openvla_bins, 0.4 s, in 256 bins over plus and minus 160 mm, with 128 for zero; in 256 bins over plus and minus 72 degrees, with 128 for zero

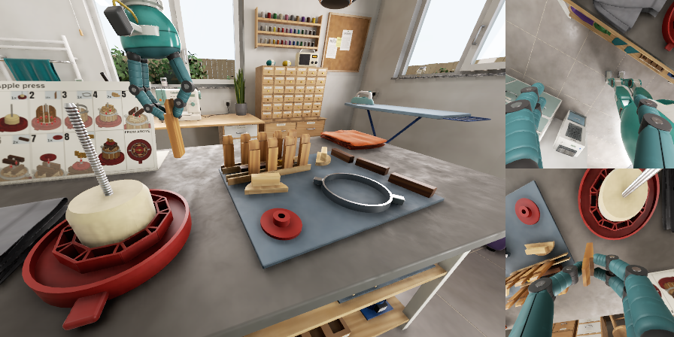R -161 -112 326, 5 90 44, -100 7 -2, 8, tips 0 -14 145, 12 12 146, -12 12 146. L -402 2 -257, 0 90 43, 74 -29 61, 126, tips 0 75 145, 12 -74 147, -12 -74 147. Base. Head -42 26. Camera 1070, 0 -90 -44

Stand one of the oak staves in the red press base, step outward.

98 120 105 127 190 158 0 128 128 128 128 128 128 128 128 128 128 128 128 128 128 128 255 128 128 128 128 128 128 128 128 128 128 128 128 128 128
